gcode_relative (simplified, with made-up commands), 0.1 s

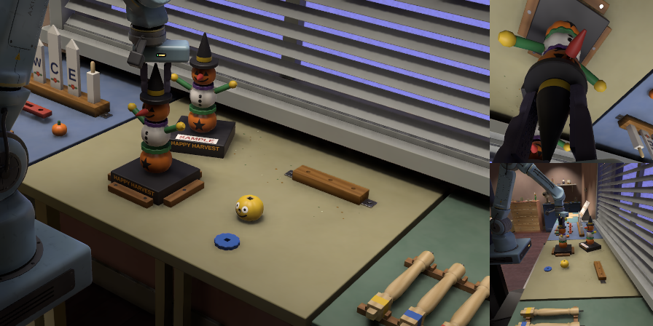R 471 27 216, 0 0 -100, -66 75 0, 30. Camera -616 -949 817, 73 50 -46, 58 -81 5

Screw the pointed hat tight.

G91 G1 X2.9 Y1.5 Z0.0 A0.0 B0.0 C-11.5 S0.0
